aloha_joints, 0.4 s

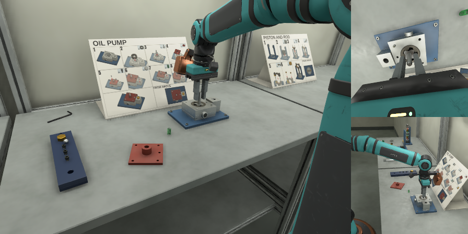R joints 34 0 105 0 74 -17, 551 -335 85, 0 0 -100, 31 95 0, 22. Camera 120 297 375, 59 -67 -45, -74 -67 3
[0.601, 0.008, 1.833, 0.005, 1.295, -0.289, 0.20]

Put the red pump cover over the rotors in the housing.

[0.600, 0.003, 1.799, 0.005, 1.335, -0.288, 0.20]
